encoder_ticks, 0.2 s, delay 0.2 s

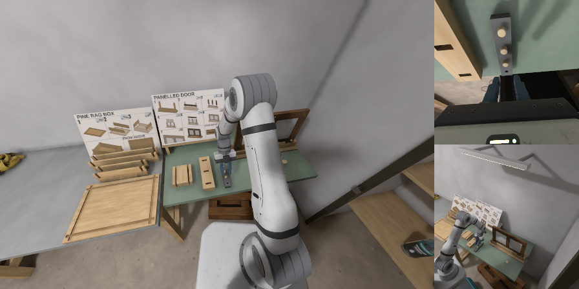R joints -18 40 111 2 57 2, 433 128 83, -45 -12 -88, 25 -97 1, 28. Torso joints 535. Base. Camera 3 155 766, 68 4 -73, 6 -100 0
1841,2504,3312,2067,2692,2076,28,535,0,0,2048

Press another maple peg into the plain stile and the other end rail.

1844,2511,3311,2072,2687,2069,28,535,0,0,2048
